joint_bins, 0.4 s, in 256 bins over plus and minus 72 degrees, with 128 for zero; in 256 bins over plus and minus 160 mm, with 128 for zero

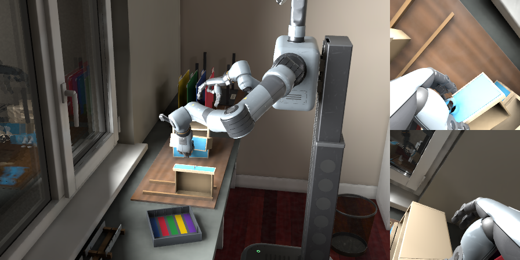R joints -2 31 -44 144 -29 -98 63, 421 -162 277, 26 -7 -96, 90 -34 27, 70, tips 17 3 123, 27 90 125, 6 90 124, -13 40 67. L joints 37 62 -58 115 89 -56 130, 471 66 157, -13 -94 -32, -5 -32 95, 51, tips 17 -14 124, 27 -82 125, 6 -82 124, -14 -43 56. Torso joints 720. Base. Camera 99 1905 967, 17 -91 -37, -98 -18 1

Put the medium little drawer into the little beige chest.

128 128 128 128 128 128 128 188 128 128 128 128 128 128 128 128 128 128 128 128 113 129 131 131 122 152 140 95 128 128 128 128 128 128 128 128 128 128 128 128 128 128 128 128
